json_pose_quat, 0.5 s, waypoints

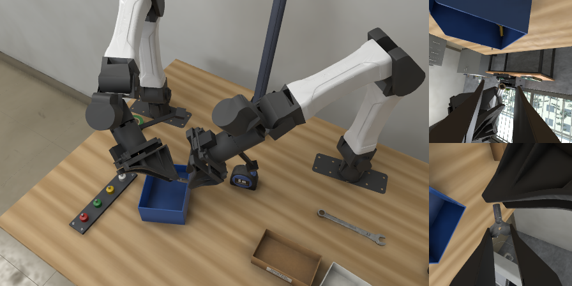R 361 -82 175, 42 69 -59, 12 60 79, 25. L 340 -44 161, 45 -71 -54, 85 53 2, 40. Camera 734 183 841, -58 -25 -78, -39 92 0
{"right": {"position": [0.361, -0.082, 0.175], "rotation": [0.168, 0.147, 0.879, 0.422], "gripper": 0.025}, "left": {"position": [0.340, -0.044, 0.161], "rotation": [0.423, 0.431, 0.765, -0.225], "gripper": 0.040}}

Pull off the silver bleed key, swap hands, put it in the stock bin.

{"right": {"position": [0.361, -0.083, 0.175], "rotation": [0.168, 0.146, 0.879, 0.421], "gripper": 0.015}, "left": {"position": [0.347, -0.051, 0.156], "rotation": [0.425, 0.430, 0.764, -0.226]}}
